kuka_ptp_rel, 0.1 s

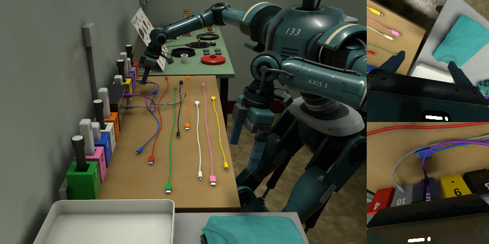R joints 74 92 -89 93 81 -57 26, 418 -579 58, 33 -12 -94, 36 93 0, 10. L joints 85 74 -74 117 87 -91 34, 428 328 180, 21 -3 -98, 14 99 0, 110. Torso joints 314. Base. Camera 835 1015 638, -32 -84 -43, -93 36 -2

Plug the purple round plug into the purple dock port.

R: PTP_REL {A1 -0.40, A2 -0.35, A3 -0.24, A4 -0.46, A5 -0.02, A6 0.67, A7 0.01}
R: GRIP(0.0)
